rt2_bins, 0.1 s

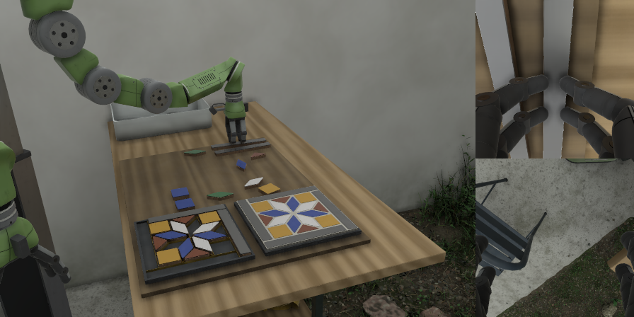R 445 -267 137, 0 0 -100, 0 100 0, 126, tips 18 -74 147, 18 74 147, -18 74 147, -18 -74 147. L 293 701 36, 1 0 -100, -70 72 0, 9, tips 18 12 145, 18 -14 145, -18 -14 145, -18 14 146. Base. Camera 1056 -575 630, -47 78 -41, 87 49 -5

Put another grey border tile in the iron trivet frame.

0 128 128 128 128 128 128 0 128 128 128 128 128 128 128 128 128 128 128 128 128 128 135 128 128 128 255 128 128 128 128 129 127 128 129 128 128 127 127 128 128 128
